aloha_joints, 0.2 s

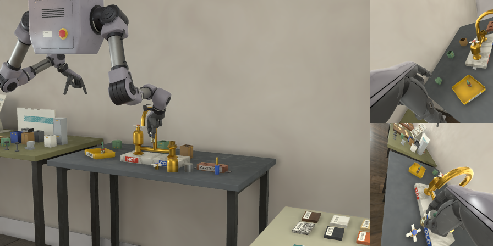R joints -28 20 121 44 -61 -44, 296 -260 177, 3 3 -100, 67 74 4, 12, tips 15 33 124, 21 58 125, 5 60 126, -12 43 56, -28 40 51. L joints -6 36 132 45 -80 -5, 414 304 358, 0 0 -100, -85 53 0, 71, tips 15 12 123, 26 -105 125, 5 -44 74, -11 -40 66, -27 -38 59. Torso joints 713. Base. Camera -1674 -1403 561, 89 44 -14, 44 -90 0
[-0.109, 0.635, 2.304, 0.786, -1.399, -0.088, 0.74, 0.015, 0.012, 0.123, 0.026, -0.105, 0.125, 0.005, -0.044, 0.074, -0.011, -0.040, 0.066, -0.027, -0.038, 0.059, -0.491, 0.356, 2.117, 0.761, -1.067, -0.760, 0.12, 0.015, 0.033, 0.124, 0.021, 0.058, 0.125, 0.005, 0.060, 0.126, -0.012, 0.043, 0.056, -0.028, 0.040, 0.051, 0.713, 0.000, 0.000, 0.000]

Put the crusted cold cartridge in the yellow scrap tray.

[-0.109, 0.636, 2.304, 0.785, -1.398, -0.088, 0.74, 0.015, 0.013, 0.123, 0.026, -0.105, 0.125, 0.005, -0.043, 0.074, -0.011, -0.040, 0.066, -0.027, -0.038, 0.059, -0.568, 0.198, 2.160, 0.657, -1.088, -0.841, 0.00, 0.021, 0.074, 0.101, 0.019, 0.038, 0.115, 0.005, 0.038, 0.113, -0.012, 0.043, 0.056, -0.027, 0.040, 0.051, 0.713, 0.000, 0.000, 0.000]
